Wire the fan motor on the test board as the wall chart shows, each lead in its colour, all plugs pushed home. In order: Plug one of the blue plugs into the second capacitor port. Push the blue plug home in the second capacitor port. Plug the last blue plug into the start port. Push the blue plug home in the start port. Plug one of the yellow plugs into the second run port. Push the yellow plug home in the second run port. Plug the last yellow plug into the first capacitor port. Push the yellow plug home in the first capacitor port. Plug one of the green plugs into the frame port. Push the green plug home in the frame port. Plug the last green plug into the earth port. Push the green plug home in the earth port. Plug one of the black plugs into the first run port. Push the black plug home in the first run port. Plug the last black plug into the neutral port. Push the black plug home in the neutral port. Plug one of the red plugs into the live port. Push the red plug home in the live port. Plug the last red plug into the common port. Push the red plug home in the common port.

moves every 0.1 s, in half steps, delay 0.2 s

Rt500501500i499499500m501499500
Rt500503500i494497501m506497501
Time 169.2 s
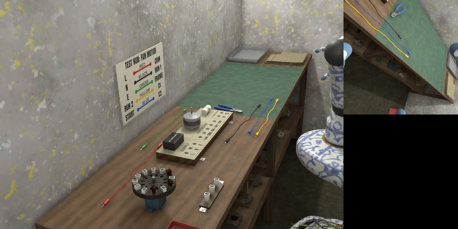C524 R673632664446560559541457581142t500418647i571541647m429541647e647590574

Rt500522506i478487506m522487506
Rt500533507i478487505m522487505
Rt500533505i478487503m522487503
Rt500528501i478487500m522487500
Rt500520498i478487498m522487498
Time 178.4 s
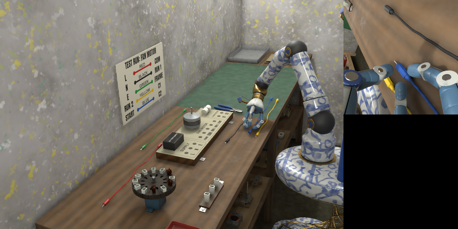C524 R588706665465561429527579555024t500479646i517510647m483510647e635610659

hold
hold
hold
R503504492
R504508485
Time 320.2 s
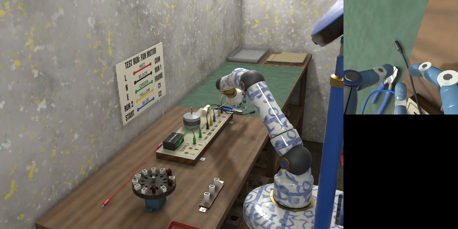C524 R585692703546565560458576451026t500479646i518511647m482510647e573623594

R515524522
R507514510
hold
hold
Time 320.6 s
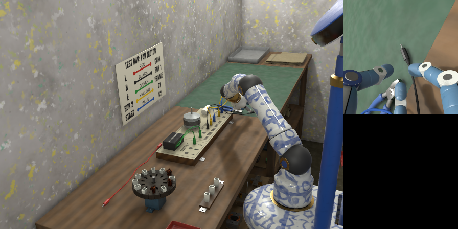C524 R590698710547562563463578450026t500479646i518511647m482510647e573628598

hold
R510504506500502500500
R518512516500506500500
R528524527500512500500
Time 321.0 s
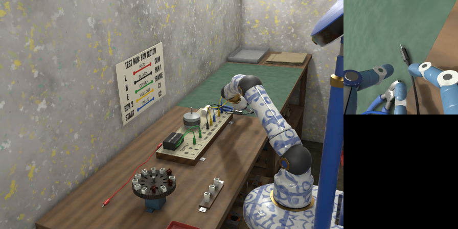C524 R590698710546562563463579451026t500479646i518511647m482510647e573628598

R532534531500514500500
R527536529500510500500
R517530523
R508522516
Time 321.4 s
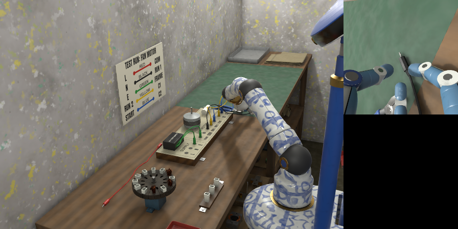C524 R596704716552562559459578453026t500479646i518511647m482510647e575637605

R504516509
R502512504
R502510504i500503501m498504501
Ri500504501m497505501
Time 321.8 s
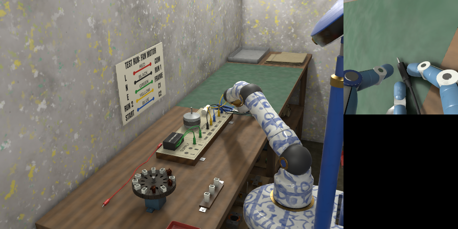C524 R597707718552562559459579454023t500479646i518507646m484507646e576640607

Ri500505501m497506501
Ri489497500m509497500
Ri483493493m517492491
Ri485494494m516493492
Ri491500496m511499494
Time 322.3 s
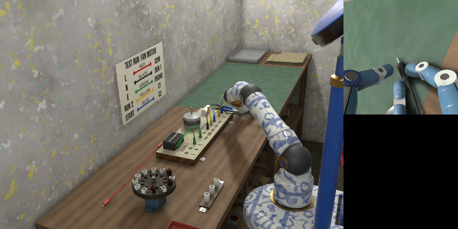C524 R598708719552562559459578454015t500479646i513503646m488504645e576641607

Ri491503497m509502497
hold
hold
hold
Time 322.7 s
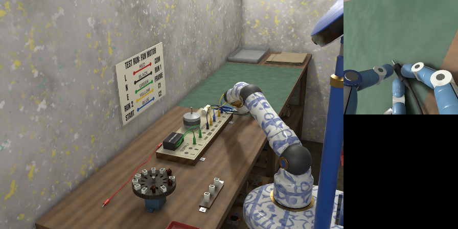C524 R598708719552562559459579454014t500479646i513502645m490503644e576641608

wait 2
Ri480494488m518494489
Ri479494488m519494489
hold
Ri481497489m517497490
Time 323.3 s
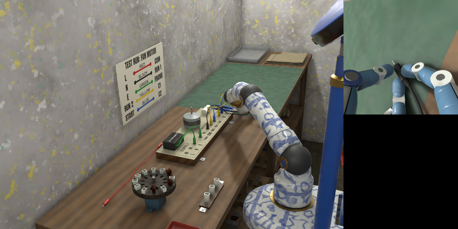C524 R598708719552562559459579454012t500479646i512501644m490501643e576641608

Ri481498490m517498491
Ri481499490
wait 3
R499478498499502503500
R496452497499506507500
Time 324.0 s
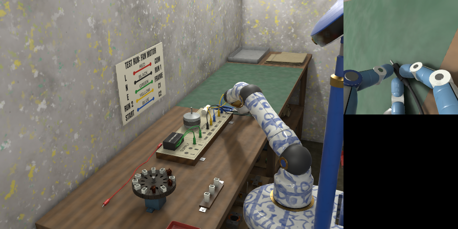C524 R598708719552562559459579454012t500479646i512500644m491500643e576641608

R492422488496512520500
R484408475493520532500
R464426448491524542500
R444460425490526545500
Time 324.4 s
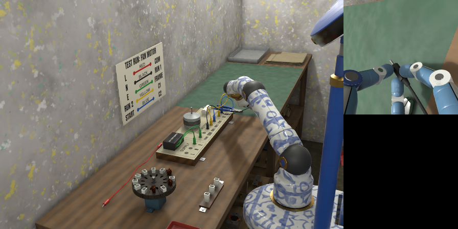C524 R596694716548570553445571456012t500479646i512500644m491500643e581634605

R436482411490526545500
R433488406490526545500
R433490406488528545500
R433490406488528545500
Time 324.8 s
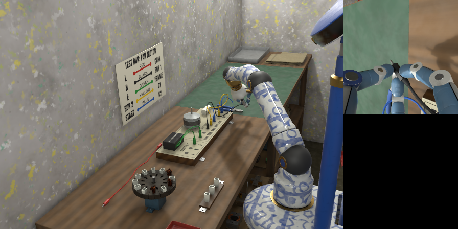C524 R583689698532585542419547465012t500479646i512500644m491500643e583621596

R433490406488526545500
R433490406488526545500
R433490406488526545500
R433492406488526545500
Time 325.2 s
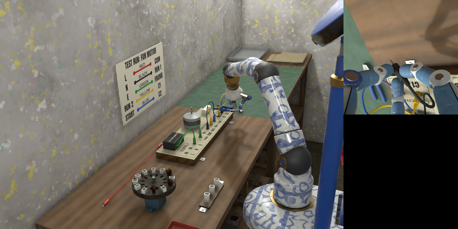C524 R568687678509594532403516480012t500479646i512500644m491500643e587609584

R434490403488526545500
R435490405489526547500
R433492406489526547500
R432494404488526545500
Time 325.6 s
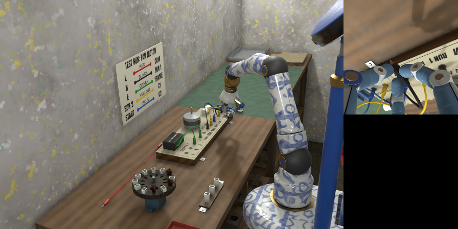C524 R553685658484595527401483499012t500479646i512500644m491500643e592600571

R430494405488526545500
R429496405489526547500
R427500406489526547500
R425504407489524543500
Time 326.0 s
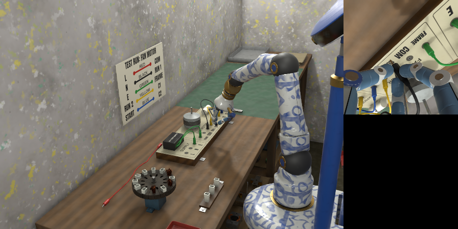C524 R538684638458587526414453519012t500479646i512500644m491500643e596595557

R423508412491518533500
R422514420493512523500
R432520437
R446524457
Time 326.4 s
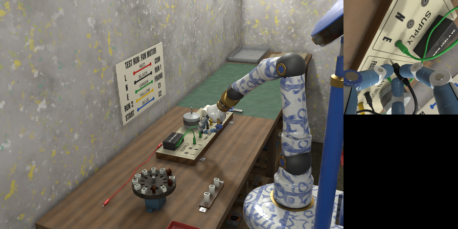C524 R522685620443577529431436533012t500479646i512500644m491500643e597593548

R461524479
R474520492
R488512499
hold
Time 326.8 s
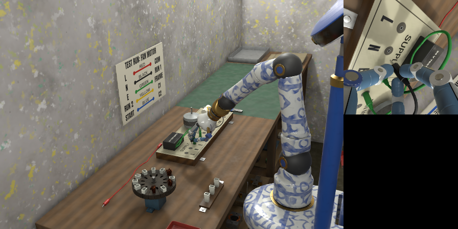C524 R513690615442576529432435534012t500479646i512500644m491500643e594594551

hold
hold
R500502496503500501500
R498506492504500500500
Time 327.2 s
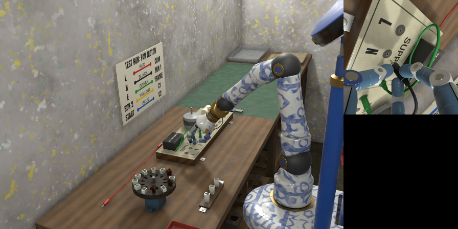C524 R513691615442576529432435534012t500479646i512500644m491500643e594594551

R499506489506500499500
R499506489506500499500
R500508496
R499510503
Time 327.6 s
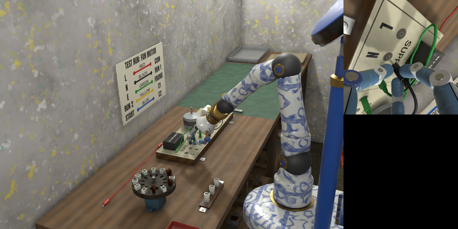C524 R513692613442575532432434531012t500479646i512500644m491500643e594594550

R496508506
R496506506
R497506504
R501506502
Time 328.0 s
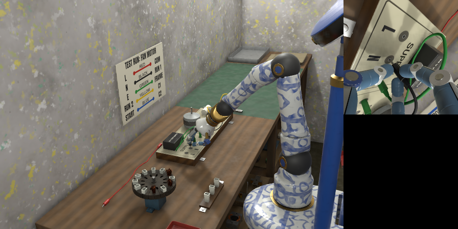C524 R512694614442575532431434531012t500479646i512500644m491500643e594594553

R501508497
R501508497
hold
hold
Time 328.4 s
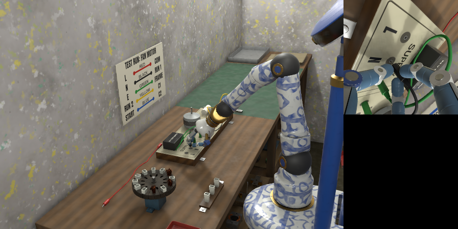C524 R513695613442575532431434531012t500479646i512501644m491500643e594594554

hold
R499506498
R500512496
R498514496
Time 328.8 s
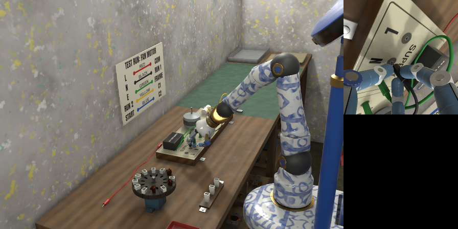C524 R513695613442575532432434531012t500479646i511502644m491500643e594594554

R497512499
hold
R498508501
hold
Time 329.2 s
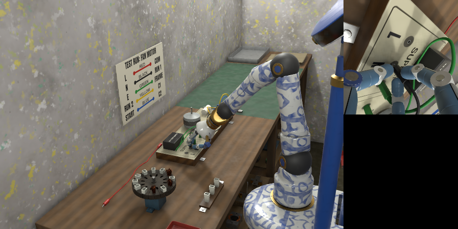C524 R513697613442575532431434531012t500479646i511503644m490500643e594595555

hold
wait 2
Re491502500
R498508501
Ri484494491m516496491e486500493
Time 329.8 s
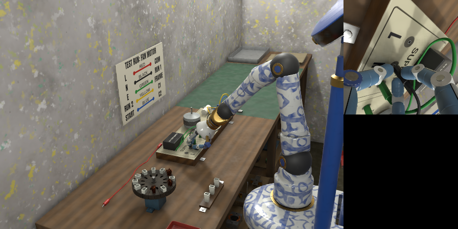C524 R513697613442575532431434531012t500479646i511503644m490501643e593595555

R497504499496500497500i492498496m508499496
R496498497494500492500i500500501m500499500
R498498501492500484500t500499500i501501500m500501500
R499500503490500478500t500498500i501501500m499502500
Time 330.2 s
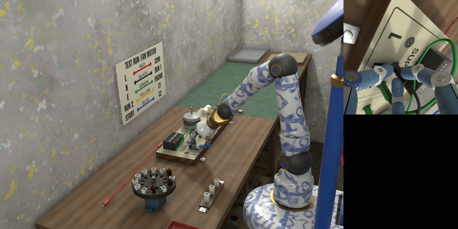C524 R513697613443576531431435532012t500479646i511503644m489500643e591595553

R500500504488502475500t500497500i502502500m499502500
R502500504485502472500t500496500i503502500m498503500
R500498504483502468500i508507501m492508502
R498496505485502467500t500499500i508507501m490511503
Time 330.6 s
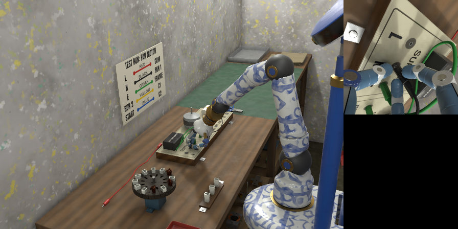C524 R512696613454585525423448536017t500477646i513504644m488501643e586595552

R494494507485502467500i506506502m489512504e463516524
R494490507483502468500m490512503
R494490507485502474500m492511502
R495494504491500480500m493509502
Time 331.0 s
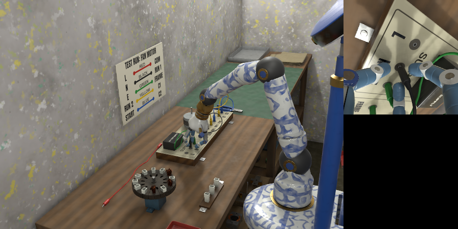C524 R512696613474596513414471542031t500475646i521511646m480509645e578599556

R497496504495500489500
R499498503
Rm498503501
Rm499502501
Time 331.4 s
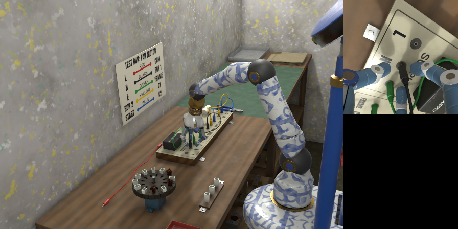C524 R512695613485599507412484544036t500475646i521512646m476516647e574601559

Rm500500501
hold
Rm500499500
Rm501499499
Rm501498499
R498500501498500496500t500504500i497499500m504496499
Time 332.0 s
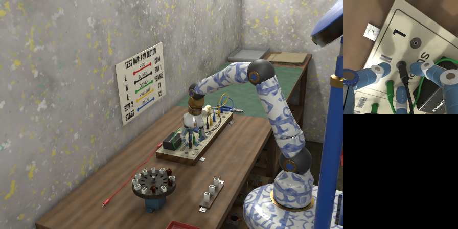C524 R512695613486599507412484544036t500475646i521512646m477515648e575601559

R494500501496500491500t500509500i492496500m509494500
R489500501495500489500t500512500i490494500m510493500
Rt500504499i497498499m504497499
Rt500511495i486492492m514492492
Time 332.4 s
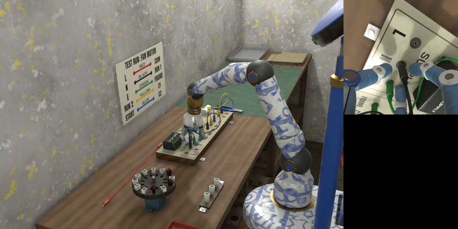C524 R511694613489599506411488544023t500481647i517510647m482510647e572602560

Rt500503500i497499500m504498500
R500500500t500506498i491495496m509495496
Rt500515492i480489487m519490487
Rt500524484i470482475m530483475
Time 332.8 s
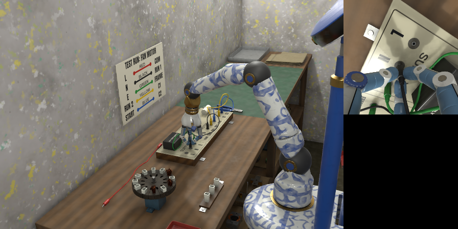C524 R511694613491599505411490544010t500488646i511507646m489506646e571602560

R500504500t500523485i471483476m528484477
R500506500
R498510501t500523485i470483475m529485476
R498516501t500526483i467481471m532483472
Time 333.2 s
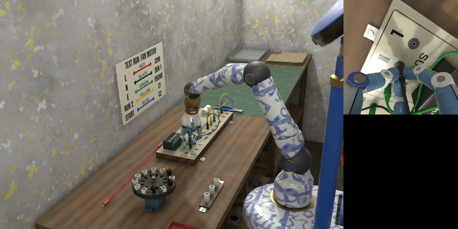C524 R511695613491599505411490544006t500490644i510506645m491504644e571602560

R500520500t500527481i466480468m533482469
R500524500
R500524500497500499500m533482470
R498518501m533482469
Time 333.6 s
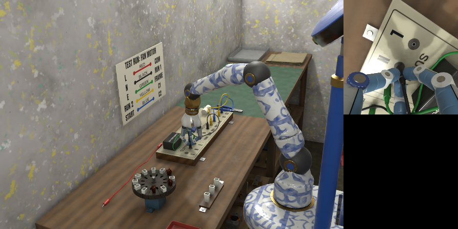C524 R511696613491599505411489544005t500490644i510507645m491504644e571603561

R498518501t500527481i465479468m534482469
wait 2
R498512501t500526482i466479469m533482470
R498506501t500516490i476485482m523488483
R498502501t500500499i495496497m504499498
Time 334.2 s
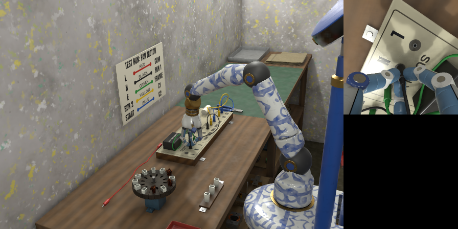C524 R511696613491599505411490544005t500491644i510507644m491504644e571603561

R498498501t500490503i507503502m492506503
R502492499503500505500t500490503i508504502m491507503
R505482497506500513500t500490503i508505502m491508503
R520470491510498522500t500496501i504503501m493507502
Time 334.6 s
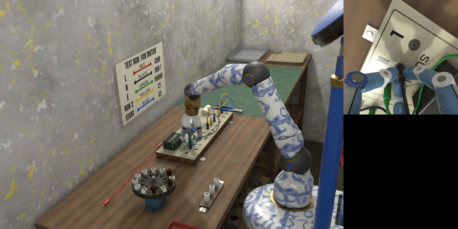C524 R510696613491599504411490544013t500485646i513507645m488505645e572602560

R531462485513500527500t500500499i501501500m495505501
R535442481509502518500
R531424481500506504500m501499500
R525408477487516495500m503497499
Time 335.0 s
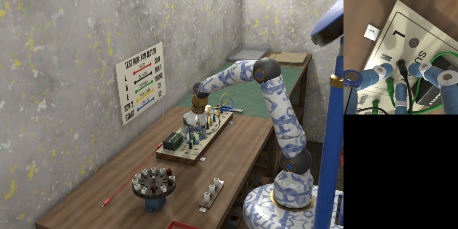C524 R515689611475596512414472543028t500479647i518511647m480513647e585596552

R515402466475526490500
R478426453467534487500
R437458441465538486500
R410486436462538485500
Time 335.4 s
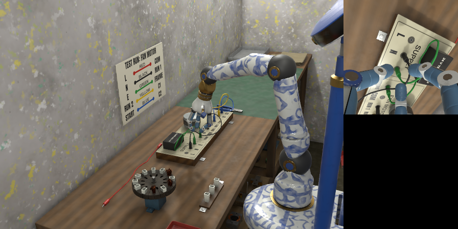C524 R519670605479598505420480557026t500480646i518511647m482511647e588595549

R402498433463538487500
R399502433463538487500
R401502432464538488500
R402504433464538488500
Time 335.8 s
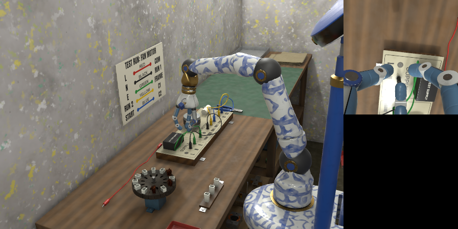C524 R501667591487598483439505579025t500480646i518511647m482510647e572601556

R402504433465538488500
R401506432464538488500
R401508432464540488500
R402512433464540488500
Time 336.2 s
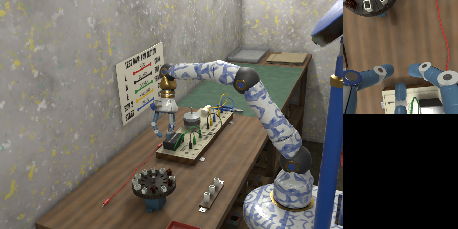C524 R480667577488592463464531588025t500480646i518511647m482510647e556612561

R404518433464538488500
R405526434464538488500
R407536435464540488500
R414552439464540488500
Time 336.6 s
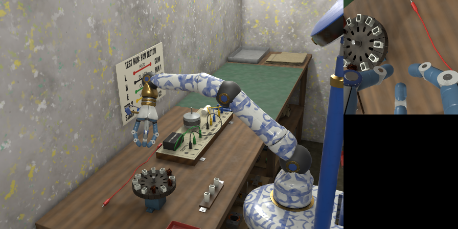C524 R460669562483581444492555583025t500480646i518511647m482510647e542626564

R422568444464538490500
R437586455468534493500
R452596463475528494500
R467588472485516496500
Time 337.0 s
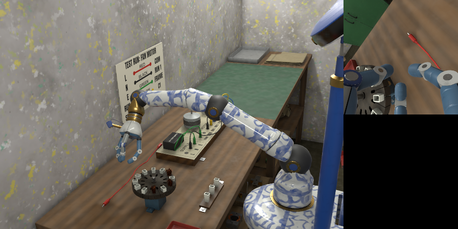C524 R442680550473567431518574565025t500480646i518511647m482510647e534637564

R475570476
R485550483
R490534489500502500500
R496516495
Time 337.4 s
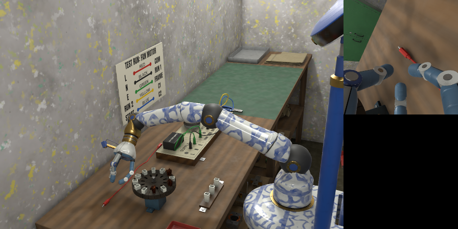C524 R435697544468562428525579556025t500480646i518511647m482510647e531644564

R499506498
hold
hold
R493502490
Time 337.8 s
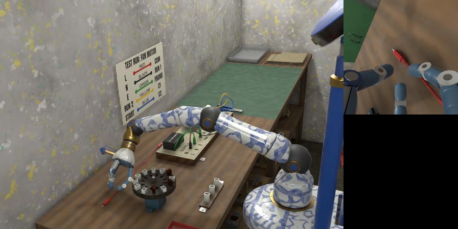C524 R434700543467562428526579556025t500480646i518511647m482510647e530645564

R485506478500498500500
R478516464500496500500
R475524457
R479528461
